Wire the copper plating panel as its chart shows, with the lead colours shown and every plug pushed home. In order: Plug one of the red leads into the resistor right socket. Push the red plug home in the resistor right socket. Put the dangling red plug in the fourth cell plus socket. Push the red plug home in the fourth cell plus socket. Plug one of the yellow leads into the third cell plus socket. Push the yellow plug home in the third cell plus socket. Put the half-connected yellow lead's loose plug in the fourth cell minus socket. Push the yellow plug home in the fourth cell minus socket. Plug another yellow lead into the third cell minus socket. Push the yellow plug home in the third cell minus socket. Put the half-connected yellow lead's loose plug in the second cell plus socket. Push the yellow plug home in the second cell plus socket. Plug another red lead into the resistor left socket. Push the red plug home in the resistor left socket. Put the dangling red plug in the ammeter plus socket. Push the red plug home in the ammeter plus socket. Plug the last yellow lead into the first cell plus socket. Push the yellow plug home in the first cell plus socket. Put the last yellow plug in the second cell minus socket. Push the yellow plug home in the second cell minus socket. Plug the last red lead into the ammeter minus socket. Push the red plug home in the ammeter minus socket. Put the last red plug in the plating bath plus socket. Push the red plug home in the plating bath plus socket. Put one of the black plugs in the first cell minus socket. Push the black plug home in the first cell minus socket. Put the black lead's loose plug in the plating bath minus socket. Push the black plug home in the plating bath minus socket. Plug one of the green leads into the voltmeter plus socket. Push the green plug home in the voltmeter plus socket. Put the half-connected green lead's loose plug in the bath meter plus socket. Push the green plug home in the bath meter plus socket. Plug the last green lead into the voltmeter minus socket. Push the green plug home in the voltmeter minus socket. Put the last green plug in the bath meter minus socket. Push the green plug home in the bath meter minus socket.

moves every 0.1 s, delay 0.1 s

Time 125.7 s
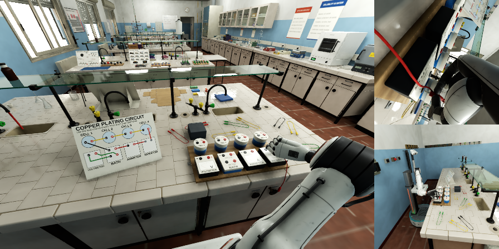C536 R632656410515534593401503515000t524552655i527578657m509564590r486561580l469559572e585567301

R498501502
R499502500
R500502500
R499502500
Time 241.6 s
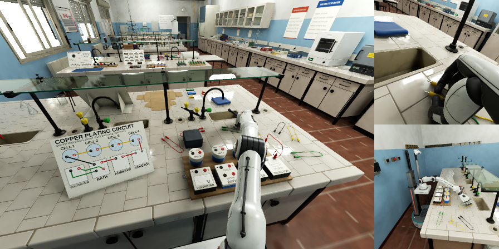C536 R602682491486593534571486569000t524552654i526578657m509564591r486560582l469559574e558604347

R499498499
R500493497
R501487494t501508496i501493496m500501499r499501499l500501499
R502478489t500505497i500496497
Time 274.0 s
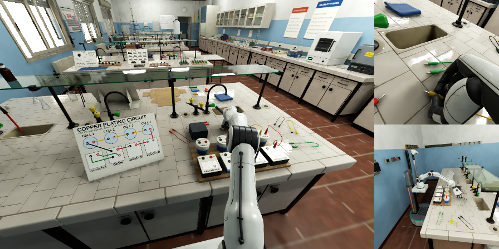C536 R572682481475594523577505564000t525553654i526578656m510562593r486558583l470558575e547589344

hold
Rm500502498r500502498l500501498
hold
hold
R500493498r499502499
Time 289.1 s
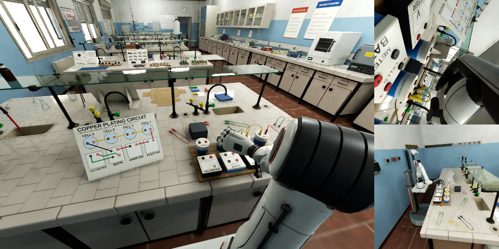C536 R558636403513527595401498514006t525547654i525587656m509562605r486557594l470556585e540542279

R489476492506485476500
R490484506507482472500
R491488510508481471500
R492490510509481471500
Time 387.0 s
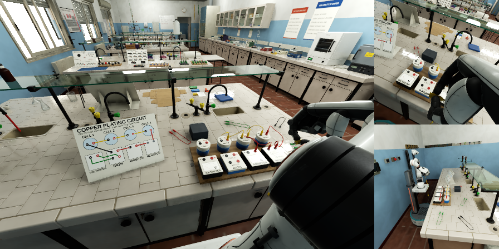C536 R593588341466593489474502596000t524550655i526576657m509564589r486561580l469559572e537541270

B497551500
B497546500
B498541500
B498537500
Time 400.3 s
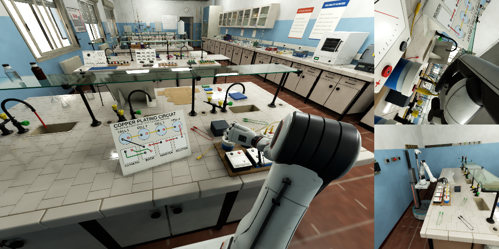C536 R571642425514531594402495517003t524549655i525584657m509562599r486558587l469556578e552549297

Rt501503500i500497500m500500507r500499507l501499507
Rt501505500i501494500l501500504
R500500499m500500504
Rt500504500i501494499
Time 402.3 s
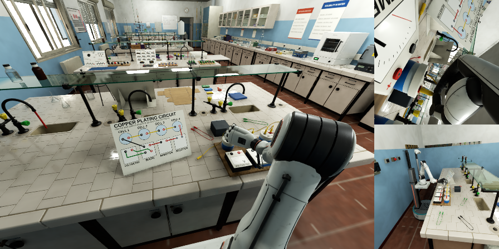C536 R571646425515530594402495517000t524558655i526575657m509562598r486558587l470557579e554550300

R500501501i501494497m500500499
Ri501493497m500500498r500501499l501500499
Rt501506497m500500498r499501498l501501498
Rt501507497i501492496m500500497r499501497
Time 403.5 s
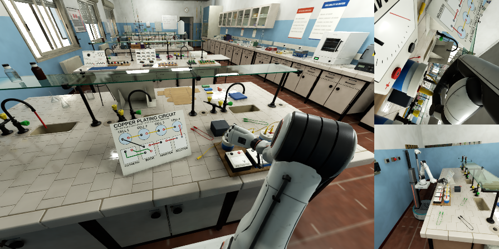C536 R571645425515529594402495517000t524558655i526574657m510564590r486560581l469559573e554550300

Rt501506496i501494496m500500502r500500501l501499501
Rt501498498i500503498m499500506r500496505l500499502
Rt501491499i499511499m499500509r500498508l502496508
Rt500489500i498512500m499499512r500498511l501497509
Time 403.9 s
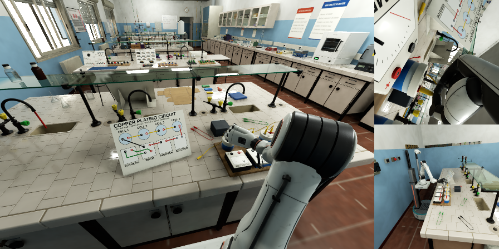C536 R571646425515530594402495517000t525555653i526578656m509563596r486558585l469557576e554550300

Rt500491501m500499509
Rt500496501m500499505r500499504l500501504
Rt500499500m500500502r500500502l501500502
Rt500501500
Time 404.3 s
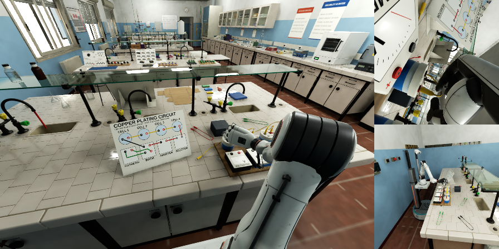C536 R571646425515529594402495517007t524546654i525587656m509562605r486557593l470555584e554550300

R499498494t500501500m500500501
R498496486
R497493475
R495490466
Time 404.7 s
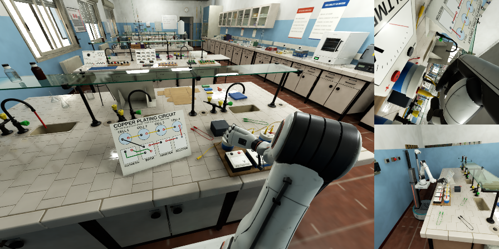C536 R570644419515529594402495517006t524547654i525587657m509562605r486557594l470555584e552548295

R491478458501498497500
R488466455503496493500
R486458470506493486500
R487455492509489479500
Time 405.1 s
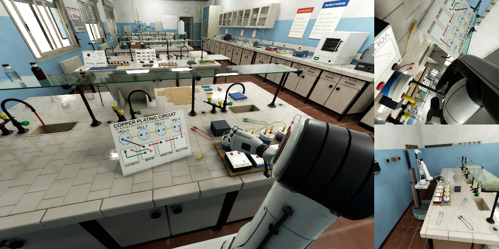C536 R566631403513522597401505512006t524547654i525587657m509562605r486557594l470555584e541542278

R488456507511486474500
R488459511512485473500
R488461512514485472500
R489463512514485473500
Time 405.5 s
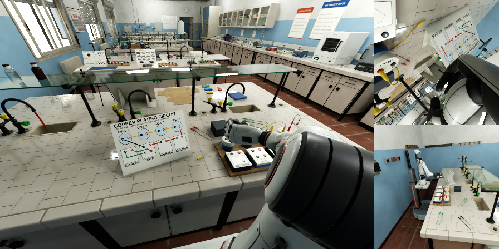C536 R560612407496502600410544496006t524547654i525587657m509562605r486557594l470555584e535541272

R489468510514485473500
R489476508515485473500
R488488505515484474500
R489498502515484476500
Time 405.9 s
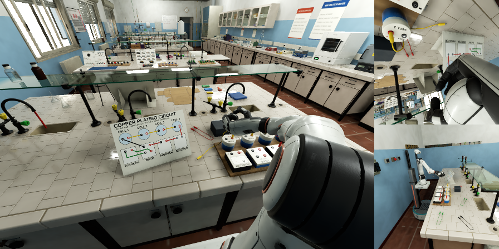C536 R552600410466485593442581491006t524547654i525587657m509562605r486557594l470555584e535541272

R489504500515484477500
R488506499515484477500
R488507499516483478500
R488507499516483478500
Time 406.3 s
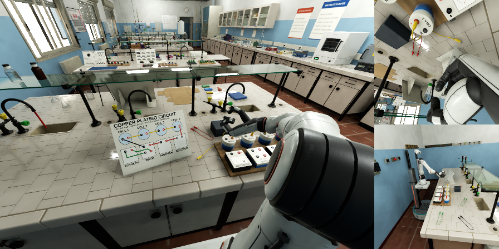C536 R547603410441481579470595500006t524547654i525587657m509562605r486557594l470555584e538541276

R488508499516482478500
R487506499517482478500
R487506500517482479500
R486506500517481479500
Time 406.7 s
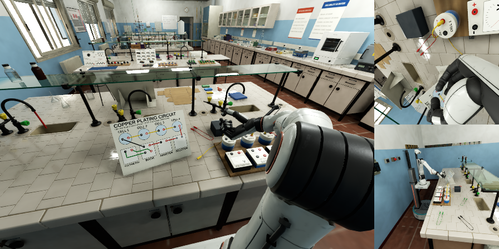C536 R540606408417488554500598522006t524547654i525587657m509562605r486557594l470555584e540542281

R486505500517480480500
R486505500517479480500
R485505500517479480500
R484505500518479480500
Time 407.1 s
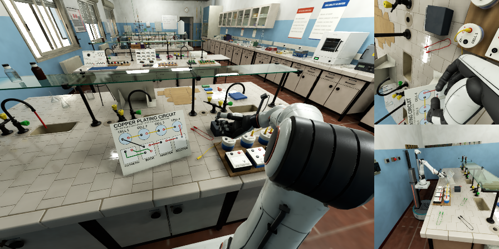C536 R531610406402509519518583554006t524547654i525587657m509562605r486557594l470555584e542543286

R483504500518478481500
R483504500518478482500
R483504500518478483500
R482505499518477483500
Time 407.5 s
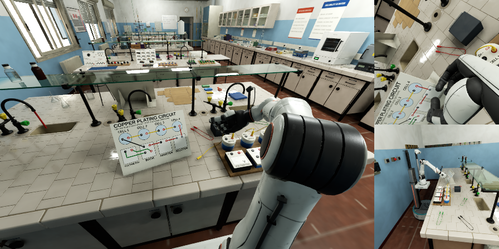C536 R524614405407534490513559580006t524547654i525587657m509562605r486557594l470555584e542544290

R483508499518476483500
R486512500518476483500
R491521501517477484500
R495530501517478486500
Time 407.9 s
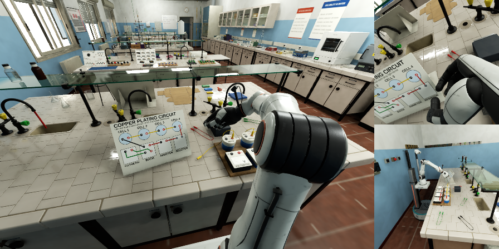C536 R520621404423558473496537593006t524547654i525587657m509562605r486557594l470555584e541546295

R498536502516479487500
R501539502516479487500
R501540502516478487500
R502541501515478487500
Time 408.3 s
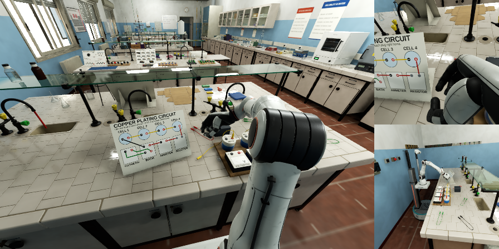C536 R521640405448579468468517593006t524547654i525587657m509562605r486557594l470555584e542549303

R501542501514478488500
R501543500514479489500
R501540500511484491500
R501537500508488494500
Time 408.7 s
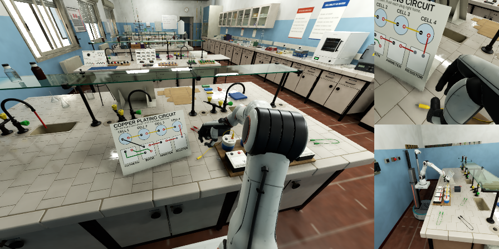C536 R523661406473592472441507580006t524547654i525587657m509562605r486557594l470555584e542553310

R501532500505492496500
R501527498503495498500
R500515498502498499500
R500504499
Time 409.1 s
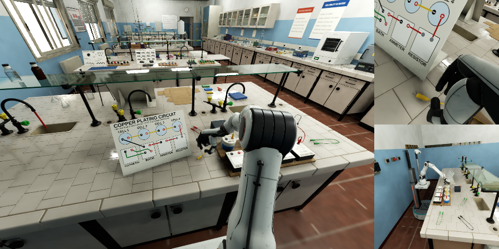C536 R523671406477594474436506576006t524547654i525587657m509562605r486557594l470555584e543556315

R500499499
hold
hold
R495506496
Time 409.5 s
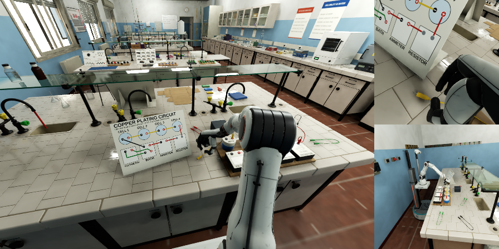C536 R523671406477594474436506577006t524547654i525587657m509562605r486557594l470555584e543555315

R489515492501501500500
R487519490
R489517490500501501500
R492514492
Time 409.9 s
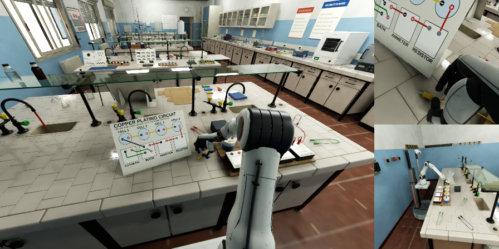C536 R518680402477594475437505577006t524547654i525587657m509562605r486557594l470555584e542556315

R496510494
R498505496
hold
hold
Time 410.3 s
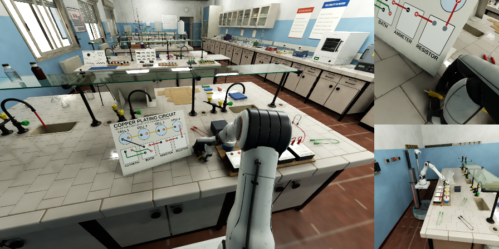C536 R517682401476594475437505577006t524547654i525587656m509562605r486557594l470555584e541556316

R500500499
R500501499
R500503499
R500499499i500500501
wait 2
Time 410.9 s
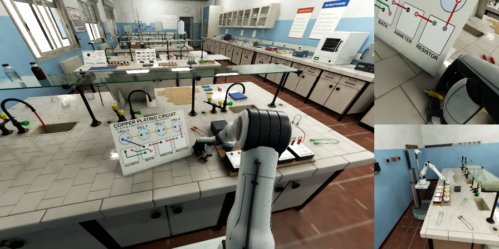C536 R517682401476594475437505577006t524547654i525587657m509562605r486557594l470555584e541556316

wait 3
Ri500499500
Rt500505500i500495500
hold
Ri500495500
Rt500503500i501495500
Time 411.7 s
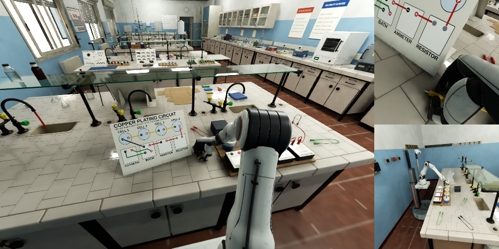C536 R517682401476594475437505577000t524552655i526582657m509562605r486557594l470555584e541556316

Ri501495500
Rt500499500i500499500
R500500498t500502498i500498498m500500499r500500499l500500499
Rt501506497i501495497m500500495r500500496l500500497
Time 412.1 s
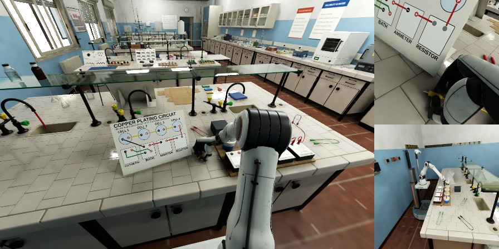C536 R517682401476594475437505577000t524552654i526580656m509562605r486557593l470555584e541556316

R500500499t501508496i501492496l501501496
Rm500500495r500500496l501501496
R500500499t501508497m500500496r500500496l501501496
Ri501493497m500500496r500500496
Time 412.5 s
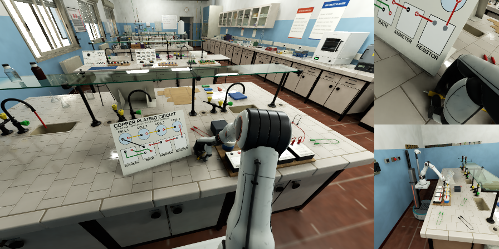C536 R517682401476594475437505577000t525553654i526578656m509562598r486557587l470556578e541556316

Rt501505498i501495498m500500496r500501496l500501497
Rt501506498m500500496r500501496l500501497
Rt501507497i501494497m500500496r499501496l500501497
Rt501508497i501493497m500500496r499501496l500501497
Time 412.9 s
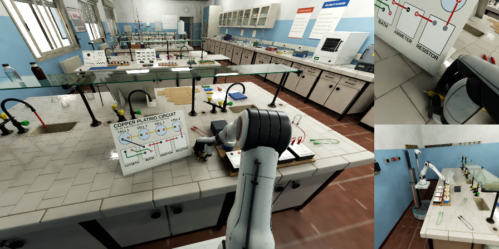C536 R517682401476594475437505577000t525553654i526578656m509562593r486558582l470558575e541556316

R500501499m500501497
Ri501492497m500501497r500502498l500501498
Rm500502498l500501499
hold
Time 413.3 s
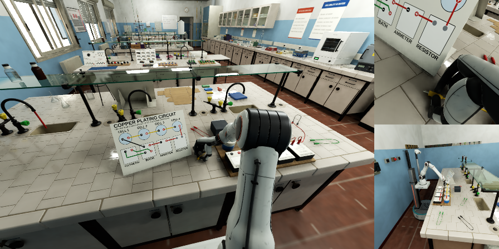C536 R517682401476594475437505577000t525553654i526578656m509564589r486560580l469559572e541556316

R500499499t501509496r499502499
R500496499500501500500
R500491499499502501500
R500481499498504502500t501506497i501495497
R501472499497507503500t501503498i501497498
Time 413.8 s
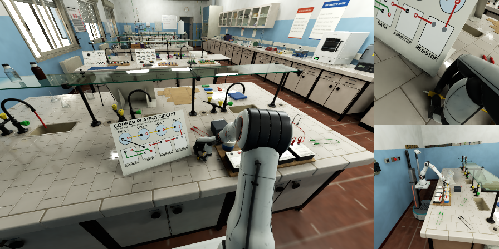C536 R517679401475593474439505579000t524553654i526578657m509564589r485561579l469559572e541555314

R500463498494511505500m500500501
R500457498490516508500t501505498i501496498
R499456498487520510500
R499458498486522511500t501506498i501495498
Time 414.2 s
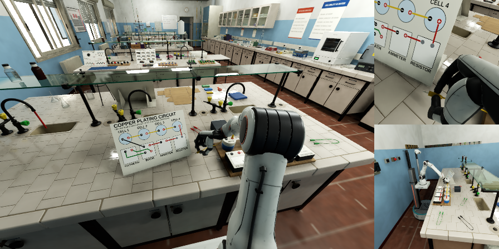C536 R516660401458586470459511590000t525553654i526579656m509564590r485561579l469559572e541550305

R499459498486523512500t501507497i501494497m500500499
R499459497486522512500t501508496i501493496
R500459496486521513500i501492496
R501462497486521513500t501508496
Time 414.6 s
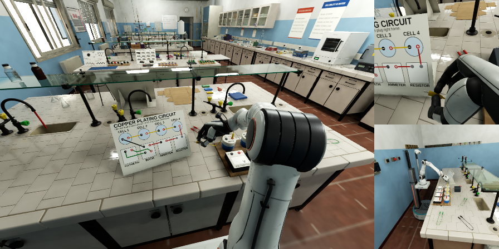C536 R514642400433569473488526596000t525553654i526578656m509564589r485561579l469559572e540546296

R504465499485522514500t501509496
R508471500484522515500
R515478502484523516500
R521485505484523516500
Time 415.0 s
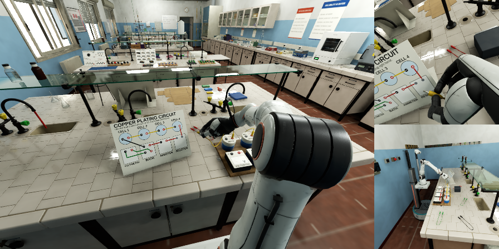C536 R516628401415550484510546588000t525553654i526578656m509564589r485561579l469559572e539544289

R524489506484522517500
R525491506484522518500
R525492506484522518500
R524491506484522517500
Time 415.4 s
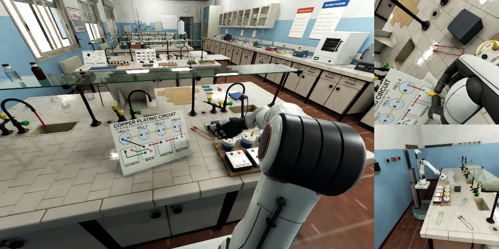C536 R527622406403521511523573564000t525553654i526578656m509564589r485561579l469559572e542544288

R523491506484522518500
R523491506485521518500
R522491506485520519500
R522490506485520520500
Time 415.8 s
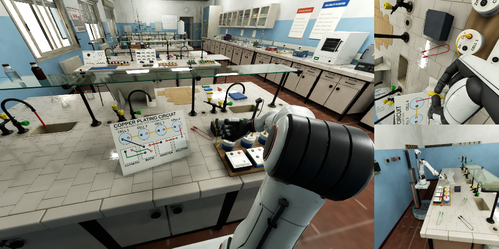C536 R537618410407503536519590540000t525553654i526578656m509564589r485561579l469559572e543544287

R521490506485520520500
R520490506485519520500
R520490506485518520500
R520489506486518520500
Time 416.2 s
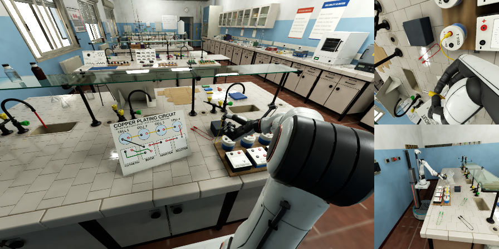C536 R548612415427487567494599512000t525553654i526578656m509564589r485561579l469559572e543543285

R520489507486517521500
R519489507486517521500
R519489507487517521500
R519487507487516522500
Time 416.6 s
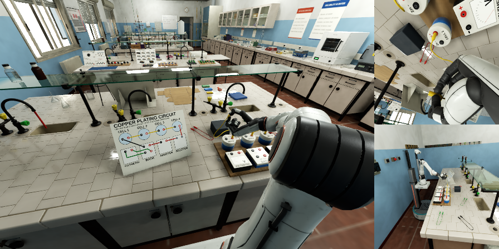C536 R557608419449485584468595497000t525553654i526578656m509564589r485561579l469559572e543543284

R519488508487515523500
R520491508488515523500
R521497507488515523500
R522504506487515525500
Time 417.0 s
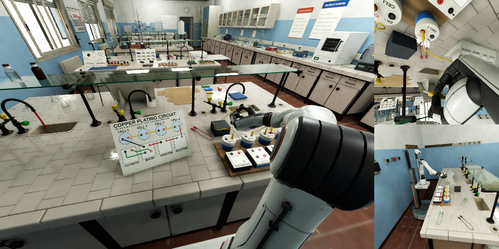C536 R568604424475490596436576492000t525553654i526578656m509564589r485561579l469559572e545544285

R523513505488515526500
R524520505488514526500
R525525504489513526500
R525526504489514526500
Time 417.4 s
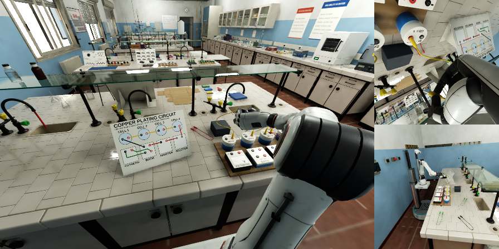C536 R579612427498505600410544496000t525553654i526578656m509564589r485561579l469559572e551546291

R525527503489513526500
R523528503490512524500
R520529503492510520500
R515530502495508515500
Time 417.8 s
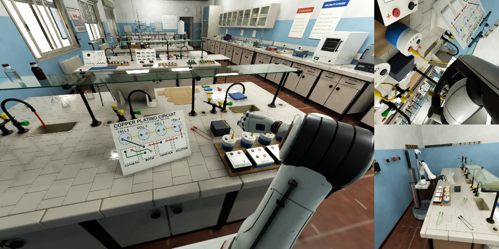C536 R591625429512524596401508510000t525553654i526578656m509564589r485561579l469559572e558551298

R510529501497505510500
R505526500498503506500
R502516499499502503500
R500507498
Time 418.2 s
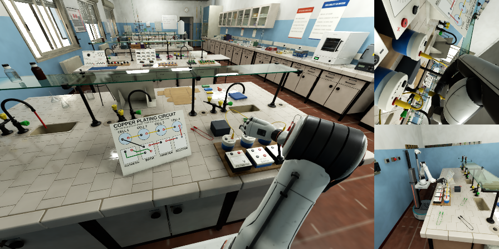C536 R595638429514531594402494516000t525553654i526578656m509564589r485561579l469559572e563555302

Rt501508497
Rt501505498i501495498
Rt501504498i500497498
Rm500500501
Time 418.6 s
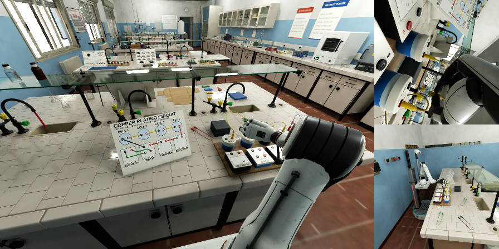C536 R595639429514531594402494517000t525553655i526579657m509564589r485561579l469559572e563555302

R499499499500501500500i501496498r500500501l501500501
hold
R499498499500500500500
hold
